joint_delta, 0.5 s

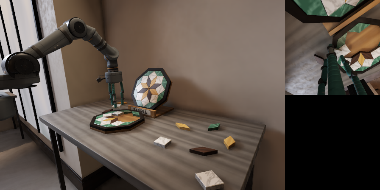R joints 24 -26 49 81 -15 58 -24, 649 -45 68, 1 1 -100, 18 -98 0, 58. Torso joints 768. Base. Camera 76 -834 317, 70 68 -21, 69 -72 -6

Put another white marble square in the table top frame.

R549546535442488528301496
